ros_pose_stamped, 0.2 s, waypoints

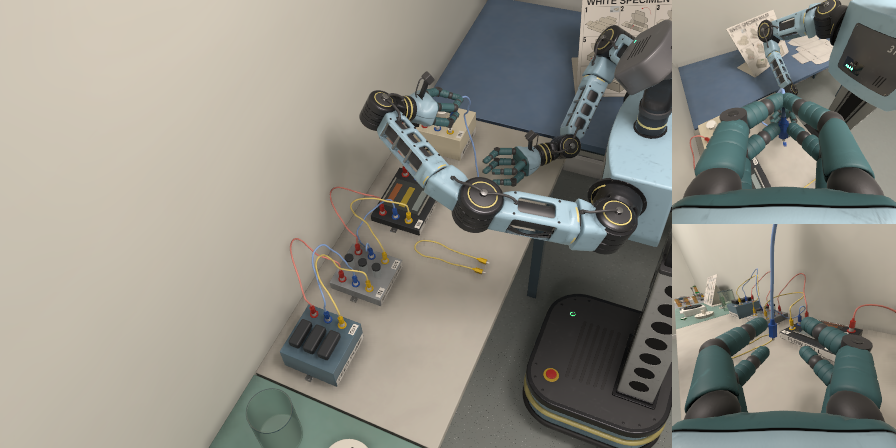R 413 -47 125, 69 72 4, 72 -68 -11, 34, tips 19 -25 131, 19 25 131, -19 26 131, -19 -25 131. L 479 54 430, -52 -74 -43, -82 57 0, 0, tips 19 4 131, 19 -6 131, -19 -11 130, -19 10 130. Base. Camera 1 1263 1615, 38 -51 -77, -88 -45 -13
right_pose: {position: {x: 0.4128, y: -0.0470, z: 0.1251}, orientation: {x: -0.650, y: -0.236, z: -0.647, w: 0.321}}
right_gripper: {position: 0.0337}
right_thumb: {thumb_x: 0.0186, thumb_y: -0.0246, thumb_z: 0.1309}
right_index: {index_x: 0.0186, index_y: 0.0253, index_z: 0.1308}
right_middle: {middle_x: -0.0186, middle_y: 0.0259, middle_z: 0.1307}
right_ring: {ring_x: -0.0186, ring_y: -0.0252, ring_z: 0.1311}
left_pose: {position: {x: 0.4789, y: 0.0543, z: 0.4298}, orientation: {x: 0.390, y: -0.749, z: 0.246, w: 0.475}}
left_gripper: {position: 0.0000}
left_thumb: {thumb_x: 0.0189, thumb_y: 0.0035, thumb_z: 0.1307}
left_index: {index_x: 0.0186, index_y: -0.0056, index_z: 0.1310}
left_middle: {middle_x: -0.0186, middle_y: -0.0108, middle_z: 0.1300}
left_ring: {ring_x: -0.0186, ring_y: 0.0103, ring_z: 0.1299}
base: {forward: 0.0000, left: 0.0000, turn_left: 0.000}

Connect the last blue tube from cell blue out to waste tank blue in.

right_pose: {position: {x: 0.4193, y: -0.0248, z: 0.1344}, orientation: {x: -0.608, y: -0.255, z: -0.654, w: 0.371}}
right_gripper: {position: 0.0091}
right_thumb: {thumb_x: 0.0186, thumb_y: -0.0116, thumb_z: 0.1269}
right_index: {index_x: 0.0186, index_y: 0.0053, index_z: 0.1248}
right_middle: {middle_x: -0.0186, middle_y: 0.0049, middle_z: 0.1247}
right_ring: {ring_x: -0.0186, ring_y: -0.0042, ring_z: 0.1241}
left_pose: {position: {x: 0.4790, y: 0.0547, z: 0.4298}, orientation: {x: 0.390, y: -0.749, z: 0.246, w: 0.476}}
left_thumb: {thumb_x: 0.0189, thumb_y: -0.0278, thumb_z: 0.1065}
left_index: {index_x: 0.0186, index_y: 0.0373, index_z: 0.0910}
left_middle: {middle_x: -0.0186, middle_y: 0.0307, middle_z: 0.0957}
left_ring: {ring_x: -0.0186, ring_y: -0.0313, ring_z: 0.0953}
base: {forward: 0.0000, left: 0.0001, turn_left: 0.000}
